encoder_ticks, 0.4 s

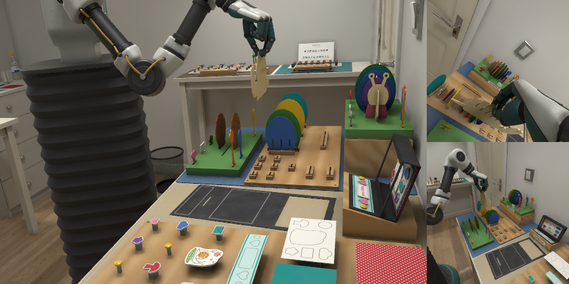R joints 28 17 116 -1 -107 22, 491 -350 268, 4 -5 -100, 90 -43 6, 0, tips 15 41 124, 24 53 125, 6 53 125, -10 42 56, -22 42 51. Torso joints 456. Base. Camera 231 -1397 383, 10 94 -31, 99 -14 -9
2362,2240,3366,2041,835,2293,0,15,41,124,24,53,125,6,53,125,-10,42,56,-22,42,51,456,0,0,2048

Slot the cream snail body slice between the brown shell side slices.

2143,2329,3589,2088,824,2403,0,17,62,114,21,42,120,5,43,119,-11,42,56,-22,42,51,456,0,0,2048
